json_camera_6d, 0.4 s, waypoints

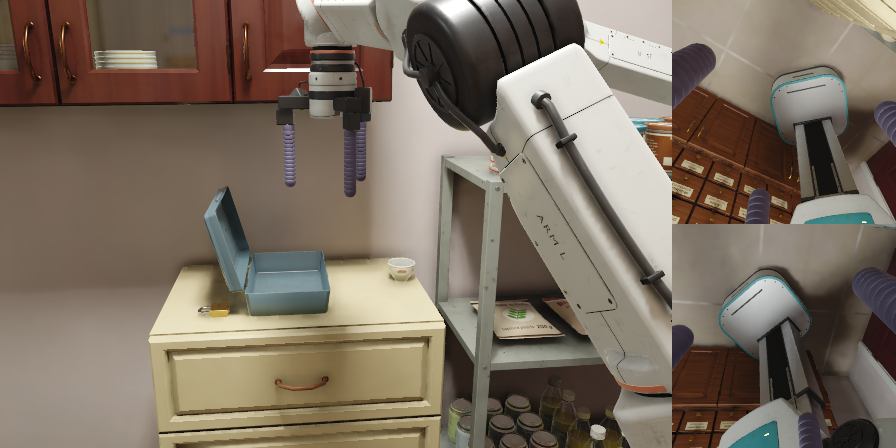R 383 -62 969, 13 96 26, 51 -29 81, 116. L -3 -65 835, 1 96 27, 64 -21 74, 116. Camera 475, -1 -96 -27
{"right": {"position": [0.383, -0.062, 0.969], "rotation": [-0.851, -0.029, 0.524, 0.509, -0.287, 0.812], "gripper": 0.116}, "left": {"position": [-0.003, -0.065, 0.835], "rotation": [-0.770, -0.165, 0.617, 0.638, -0.210, 0.741], "gripper": 0.116}}

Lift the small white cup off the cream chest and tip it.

{"right": {"position": [0.270, 0.047, 0.971], "rotation": [-0.903, 0.284, 0.322, 0.236, -0.299, 0.925], "gripper": 0.116}, "left": {"position": [-0.004, -0.065, 0.835], "rotation": [-0.770, -0.165, 0.616, 0.638, -0.211, 0.741], "gripper": 0.116}}
